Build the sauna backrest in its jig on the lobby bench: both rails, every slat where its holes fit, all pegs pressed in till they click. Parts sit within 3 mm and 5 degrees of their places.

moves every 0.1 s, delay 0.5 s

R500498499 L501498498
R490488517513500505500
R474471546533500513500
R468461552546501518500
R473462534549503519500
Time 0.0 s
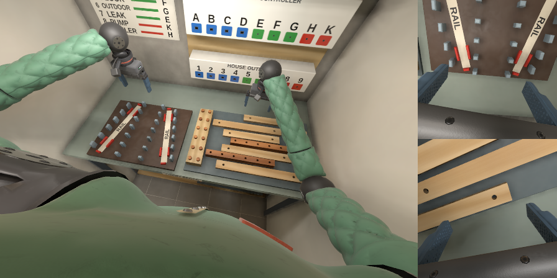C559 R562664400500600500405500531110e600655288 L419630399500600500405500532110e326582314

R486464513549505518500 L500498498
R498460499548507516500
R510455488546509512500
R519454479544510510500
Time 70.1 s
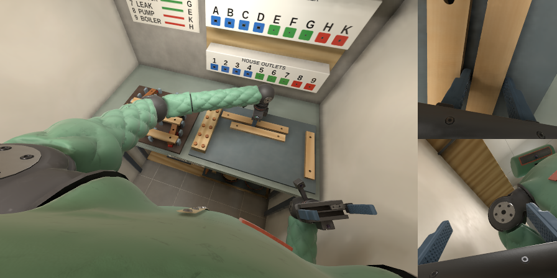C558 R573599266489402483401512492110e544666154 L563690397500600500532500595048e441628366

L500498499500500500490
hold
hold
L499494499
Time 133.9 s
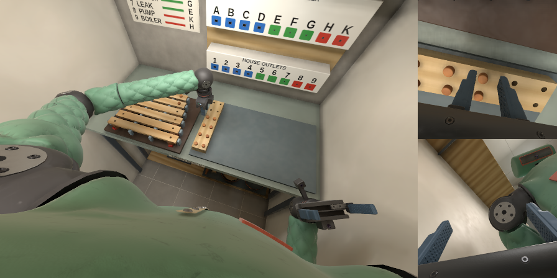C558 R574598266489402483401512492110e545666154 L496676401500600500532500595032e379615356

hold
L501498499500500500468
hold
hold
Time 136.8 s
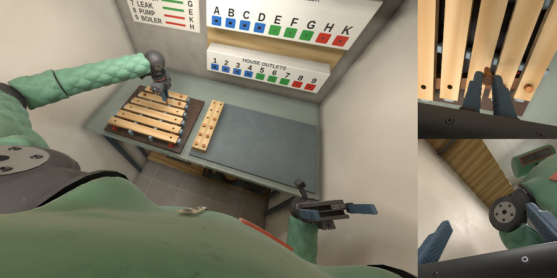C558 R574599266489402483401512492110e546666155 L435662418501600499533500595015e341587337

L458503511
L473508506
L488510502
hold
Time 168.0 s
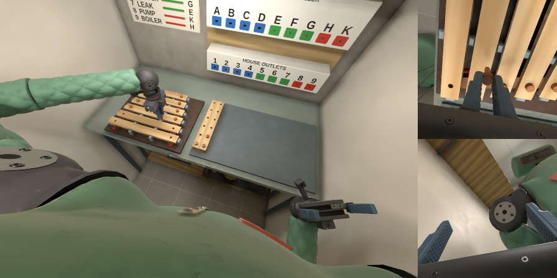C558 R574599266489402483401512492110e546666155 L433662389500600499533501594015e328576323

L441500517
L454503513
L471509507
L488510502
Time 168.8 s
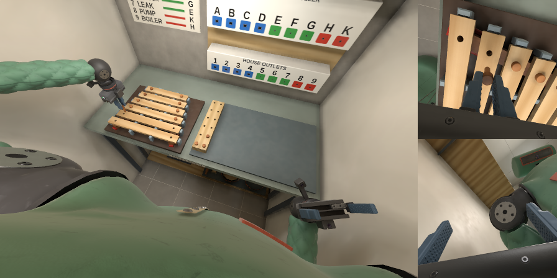C558 R575599266489402483401512492110e547666155 L383664404500600500533500595015e319555310

L501502499
L501505499
L501511499
L501514499
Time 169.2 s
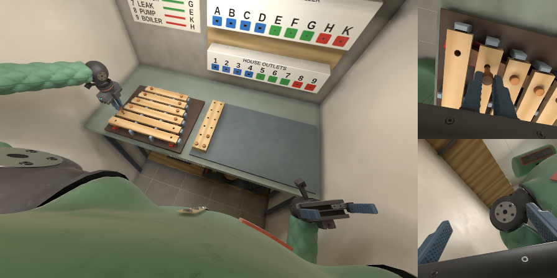C558 R575599266489402483401512492110e547666155 L381667404500600500533500595015e319556310

L500516498
L500516498
L500518498
L501520498
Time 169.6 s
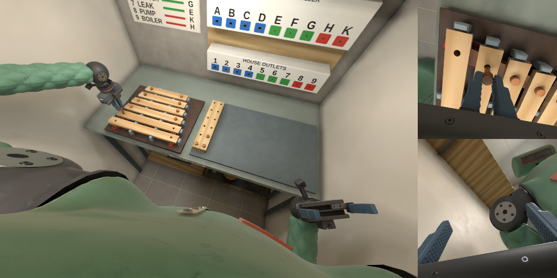C558 R575599266489402483401512492110e547666155 L382669404500600500533500595015e319557311

L501516498
hold
L500502499
L500499499
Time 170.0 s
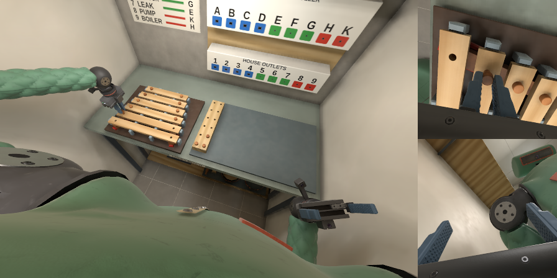C558 R575599266489402483401512492110e546666155 L381675405500600500533500595015e320561312

L500498499
hold
hold
L501498499500500500516
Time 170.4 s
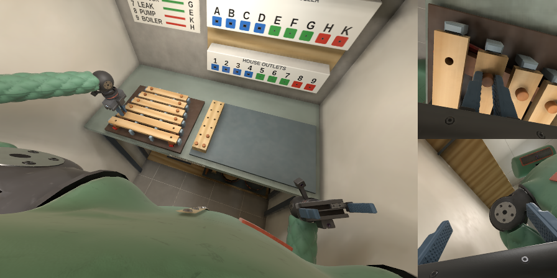C558 R575599267489402483401512492110e546666156 L381678405500600500533500595016e320562313

hold
hold
hold
hold
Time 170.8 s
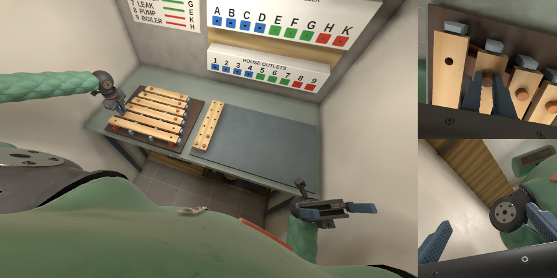C558 R575599266489402483401512492110e547666155 L381678404500600500533500594016e321562312

hold
hold
hold
L501494498
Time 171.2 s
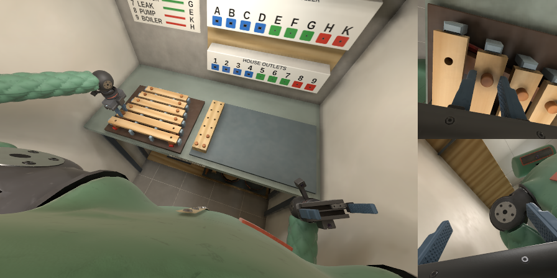C558 R575599266489402483401512492110e547666155 L382678404500600499533500594032e321562312

L502487498
L512481496
L529479491
L546483485
L556491482e507515512
L562498480
L565500481
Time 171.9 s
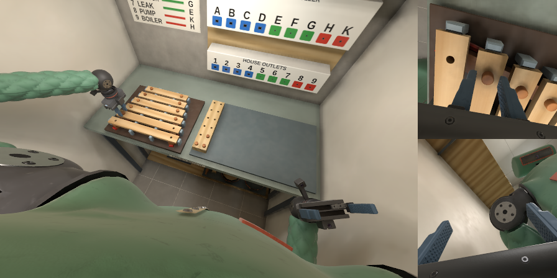C558 R575599266489402483401512492110e547666155 L382675404500600499533501595032e320560312

L565500480
L564499480
L563499479
L563500479
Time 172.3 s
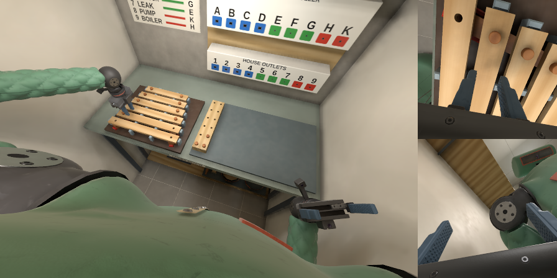C558 R575599266489402483401512492110e547666155 L401670398500600500533500594032e323565316

L563500480
L563500480
L564500480e534537526
L564500480
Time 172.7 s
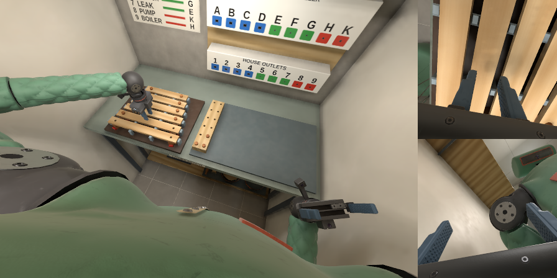C558 R575598266489402483401512492110e546666155 L427671390500600500533500594032e330579324

L564499480
L563500480
L562500480
L561502480
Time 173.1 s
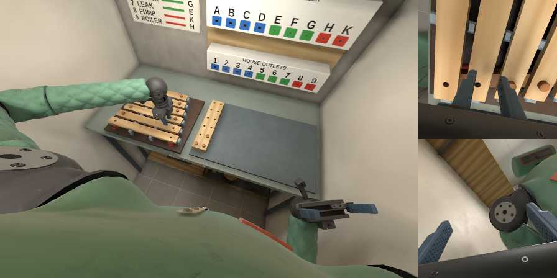C558 R574598266489402483401512492110e546666155 L453671382500600500533500594032e342595334

L550507484
L535515489
L518519493
L507518496
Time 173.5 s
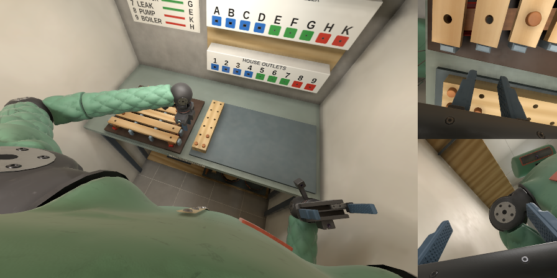C558 R574599266489402483401512492110e546666155 L479672375500600500533500594032e360611344

L501512498
hold
hold
L501499499500499500500
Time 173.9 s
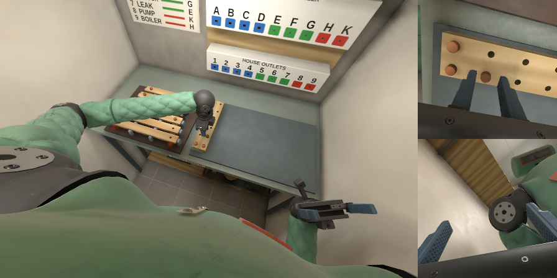C558 R574599266489402483401512492110e545666155 L496676369500600500533501594032e373621348

hold
hold
L500498499501500500468
hold
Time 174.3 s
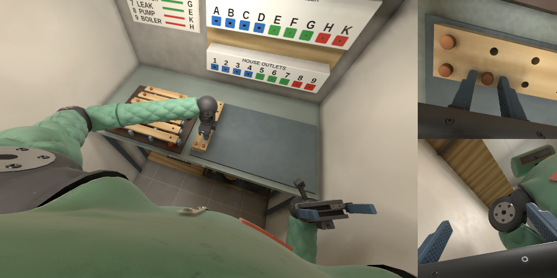C558 R574599266489402483401512492110e545666155 L497681369500600500533500594032e374622347

hold
hold
hold
hold
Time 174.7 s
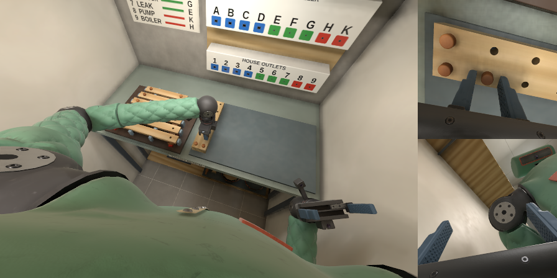C558 R574599266489402483401512492110e545666155 L497681369500600500532500595032e374622347

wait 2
L501495498
L501488498
L500478499
L500468499
L492462501
L478462505
